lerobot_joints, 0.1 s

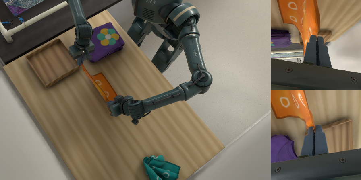R joints 98 6 -88 77 -96 86 -18, 526 47 1003, 26 5 -96, 97 -2 26, 2. L joints 99 65 -99 81 131 -68 93, 529 306 996, 19 -64 -74, 97 -1 25, 2. Torso joints 360. Base. Camera 789 751 2298, -28 -30 -91, -80 60 4
{"right_j1.pos": 98.0, "right_j2.pos": 5.8, "right_j3.pos": -88.4, "right_j4.pos": 76.7, "right_j5.pos": -96.1, "right_j6.pos": 86.3, "right_j7.pos": -18.3, "right_grip.pos": 2, "left_j1.pos": 98.6, "left_j2.pos": 65.2, "left_j3.pos": -99.3, "left_j4.pos": 81.5, "left_j5.pos": 131.3, "left_j6.pos": -68.5, "left_j7.pos": 92.7, "left_grip.pos": 2, "t1.pos": 359.8, "forward.pos": 0.0, "left.pos": 0.0, "turn_left.pos": 0.0}

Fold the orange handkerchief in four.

{"right_j1.pos": 96.7, "right_j2.pos": 4.8, "right_j3.pos": -89.5, "right_j4.pos": 72.9, "right_j5.pos": -97.9, "right_j6.pos": 84.1, "right_j7.pos": -20.9, "right_grip.pos": 0, "left_j1.pos": 96.0, "left_j2.pos": 62.3, "left_j3.pos": -98.7, "left_j4.pos": 77.2, "left_j5.pos": 131.6, "left_j6.pos": -66.7, "left_j7.pos": 89.4, "left_grip.pos": 0, "t1.pos": 359.8, "forward.pos": 0.0, "left.pos": 0.0, "turn_left.pos": 0.0}
